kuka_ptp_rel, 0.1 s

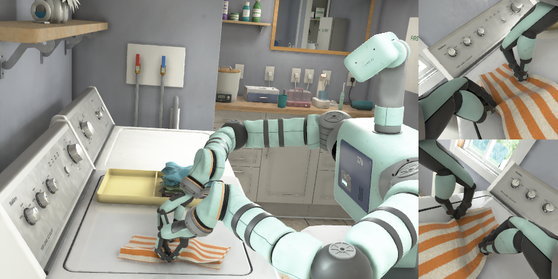R joints 79 37 -70 97 70 -73 96, 536 19 15, -4 24 -97, 98 20 1, 0, tips 11 39 105, 19 40 105, 4 38 104. L joints 65 55 -58 108 71 -71 84, 534 107 15, -1 -24 -97, -98 17 -3, 0, tips 12 -40 101, 18 -44 104, 4 -45 104. Torso joints 269. Base. Camera 577 1002 529, -11 -96 -26, -99 9 8

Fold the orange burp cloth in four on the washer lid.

R: PTP_REL {A1 0.27, A2 0.17, A3 0.15, A4 0.17, A5 0.44, A6 -0.26, A7 0.03}
L: PTP_REL {A1 0.11, A2 0.04, A3 0.03, A4 0.06, A5 0.15, A6 -0.11, A7 0.06}
L: SET_thumb({thumb_x -0.1, thumb_y -0.9, thumb_z 0.0})
L: SET_index({index_x -0.2, index_y 2.1, index_z 0.2})
L: SET_middle({middle_x -0.1, middle_y 1.2, middle_z -0.2})
